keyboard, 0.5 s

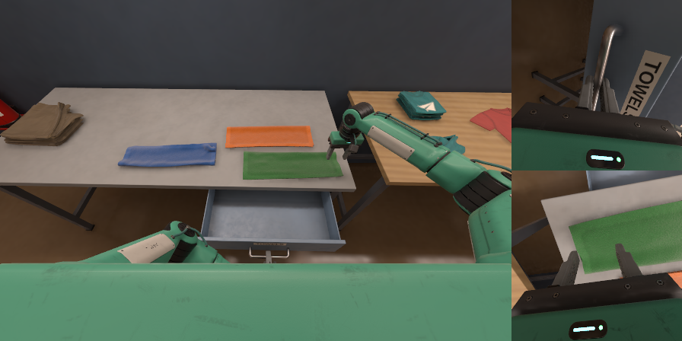R 338 619 514, 0 100 -1, -100 0 -1, 58. L 51 855 173, 0 50 87, 1 -87 50, 12. Base. Head 0 54. Camera 1538, 0 81 58, 100 0 0

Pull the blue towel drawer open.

L> s12 x11
